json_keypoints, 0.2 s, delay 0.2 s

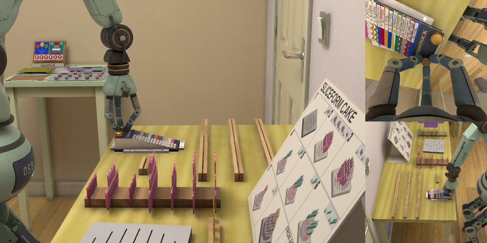R 295 126 59, 0 0 -100, -99 16 0, 18, tips 0 -17 146, 15 8 146, -14 9 146. Base. Camera 543 -1264 463, -5 96 -27, 100 5 -2
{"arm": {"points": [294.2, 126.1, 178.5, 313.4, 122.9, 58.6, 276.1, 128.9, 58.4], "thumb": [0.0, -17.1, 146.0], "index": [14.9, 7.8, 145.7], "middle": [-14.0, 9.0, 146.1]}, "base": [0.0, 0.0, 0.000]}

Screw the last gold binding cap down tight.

{"arm": {"points": [294.4, 124.9, 177.2, 302.8, 117.2, 57.2, 287.0, 133.6, 57.2], "thumb": [0.0, -11.5, 143.9], "index": [8.3, 4.8, 142.5], "middle": [-7.3, 2.7, 142.3]}, "base": [-0.1, 0.1, 0.000]}
